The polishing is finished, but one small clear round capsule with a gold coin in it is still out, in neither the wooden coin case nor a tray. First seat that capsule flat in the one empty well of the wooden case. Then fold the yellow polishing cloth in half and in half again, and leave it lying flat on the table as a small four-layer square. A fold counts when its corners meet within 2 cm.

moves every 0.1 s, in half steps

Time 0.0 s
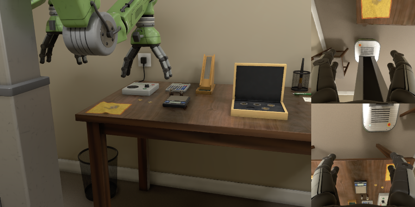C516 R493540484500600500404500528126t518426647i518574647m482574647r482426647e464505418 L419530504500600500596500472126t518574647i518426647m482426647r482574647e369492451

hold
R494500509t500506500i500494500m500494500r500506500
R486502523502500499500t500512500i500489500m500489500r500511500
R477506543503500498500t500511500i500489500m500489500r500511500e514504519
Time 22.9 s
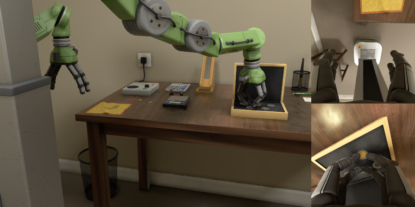C516 R596578528512598514425500566013t518486646i518515646m482507644r482493644e527509473 L419556504500600500596500472126t518574647i518426647m482426647r482574647e368518451

Rt500498499i500500499m500507501r500493501
Rt500489500i500509500m500517502r500483502
Rt500485501i500514501m500520503r500479503
Rt500485501i500514501m500516502r500484502
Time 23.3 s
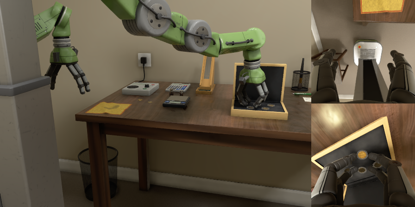C516 R596578528512598514425500566031t518476646i518523646m482523646r482477646e527509473 L419556504500600500596500472126t518574647i518426647m482426647r482574647e368518451

Rt500488501i500511501
Rt500492500i500509500
hold
Rt500497500
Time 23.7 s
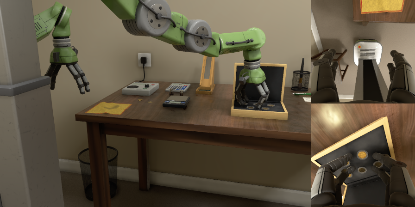C516 R596578528512598514425500566048t518467646i518531646m482529647r482471647e527509473 L419556504500600500596500472126t518574647i518426647m482426647r482574647e368518451

Rt500506499i500491499m500491498r500509498
Rt500516497i500477495m500479494r500521494
Rt500525493i500465488m500468487r500532487
Rt500498501i500505502m500508502r500492502
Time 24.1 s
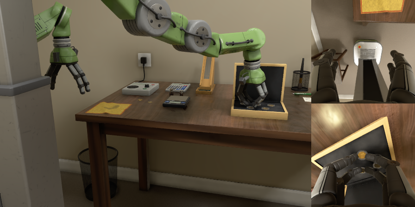C516 R596579528512598514425500566006t518485642i518507640m482507639r482494640e527509473 L419556504500600500596500472126t518574647i518426647m482426647r482574647e368518451

R496490498 L497500499500498500500t500495500i500505500m500505500r500495500
R495474496 L499502503500492500500t500490500i500510500m500510500r500490500
R492456495 L500504507500486500500t500488500i500512500m500512500r500488500
R488444496499496498500 L501506509500482500500t500490500i500511500m500511500r500489500e512518511
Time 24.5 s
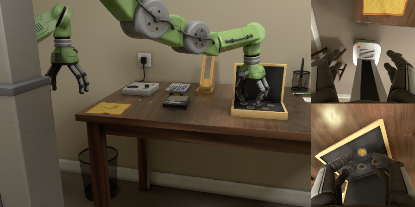C516 R595572527512598514425500566041t518471646i518528647m482528647r482472647e526510472 L420556505500600500598500479110t518563647i518437647m482437647r482563647e369518452

R472446496499488498500 L502508511500480500500t500493500i500511500m500511500r500489500
R447462498497474499500 L504508514500474500500t500495500i500511500m500511500r500489500
R425480500494462501500 L504510514500470500500t500495500i500511500m500511500r500489500
R412496503494452501500 L505512516500468500500t500494500i500511500m500511500r500489500
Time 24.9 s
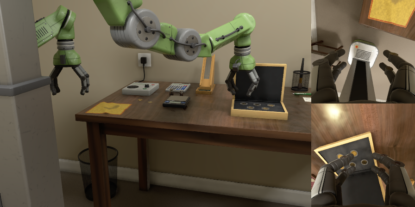C516 R583566527510598514412502548042t518471646i518529647m482529647r482472647e519515470 L421559508499600499600501500089t518555647i518450647m482450647r482550647e372522455

R406504505494448501500t500504500i500495500m500495500r500505500 L504512518500468500500t500493500i500511500m500511500r500489500
R403506504493448500500t500510500i500494500m500490500r500506500 L503512517498468501500t500492500i500511500m500511500r500489500
R401506503493446500500t500511500m500495500 L505512516499466503500t500491500i500512500m500512500r500488500
R402508502494446501500t500505500i500494500m500495500r500506500e473514495 L506510517501466502500t500491500i500512500m500512500r500488500e514506515
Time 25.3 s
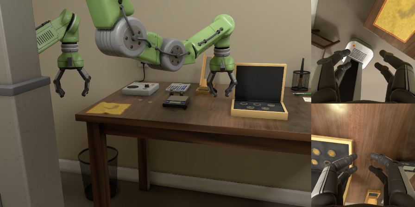C516 R562567528505599513401504510027t518480646i518523647m482522647r482477647e507522467 L422561513498600498597502525066t518545647i518463647m482463647r482537647e375524458

R403508504492448503500i500497500m500499500r500503500 L506512517500468500500t500491500i500512500m500512500r500488500
R403506504493448500500t500505498i500490497m500489497r500510497 L504512518500468500500t500491500i500512500m500512500r500488500
R403506504493446500500t500501500i500498500m500498500r500502500 L503512517500468500500t500488500i500513500m500513500r500487500
R403506504494446501500t500504499i500493498m500494498r500506498 L505510516500468500500t500488500i500506500m500506500r500494500
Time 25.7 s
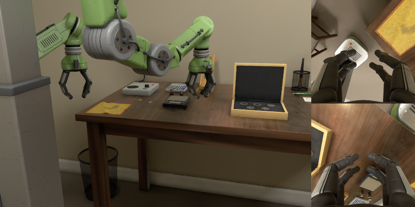C516 R542569529501600509405504470018t518483646i518517646m482516646r482483646e497525464 L424564517498600497588503548039t518533647i518477647m482477647r482523647e378526462

R402506502494446501500t500509497i500485495m500487495r500514495 L506510517500466500500t500487500i500506500m500506500r500494500
R402506502493448500500t500499501i500501501m500502501r500499501 L506510517501466502500t500487500
R403506504493448500500m500505502 L506512517501468502500t500494498i500512497m500512497r500488497
R405506503494448501500 L506512517500468500500t500498500i500502500m500502500r500498500
